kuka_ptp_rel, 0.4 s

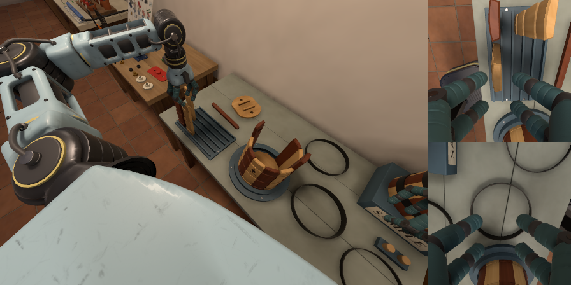R joints 89 86 -84 125 94 -95 -133, 370 -338 242, 0 0 -100, -99 13 0, 35, tips 19 -26 131, 19 26 131, -19 26 131, -19 -26 131. L joints 102 80 -97 114 -86 93 15, 415 354 244, 0 0 -100, 95 -33 0, 26, tips 19 21 131, 19 -21 131, -19 -21 131, -19 21 131. Torso joints 705. Base. Head 32 59. Camera 110 36 629, 43 27 -86, 52 -85 0

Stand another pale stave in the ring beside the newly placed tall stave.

R: PTP_REL {A1 0.01, A2 -0.02, A3 0.01, A4 0.03, A5 0.01, A6 -0.02, A7 0.05}
R: GRIP(35.7)
L: PTP_REL {A1 -0.18, A2 0.36, A3 0.13, A4 -0.25, A5 0.23, A6 -0.10, A7 -0.09}
L: GRIP(25.3)
